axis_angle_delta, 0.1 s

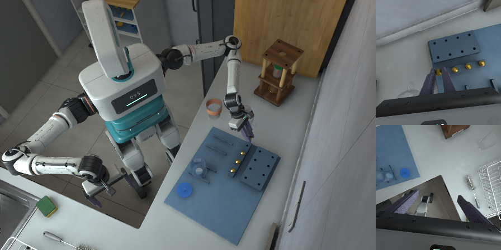R 429 -272 1095, 0 0 -100, 0 -100 0, 128. L 448 403 869, 39 15 -91, 34 -94 0, 21. Base. Camera 981 -167 2198, -49 23 -84, 55 83 -10

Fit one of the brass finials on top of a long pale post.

right position: 0.0 0.0 0.0
left position: -0.6 2.9 2.6; rotation: -0.10 0.05 0.99 2.6; gripper: 0.0
base: 0.0 0.0 0.0
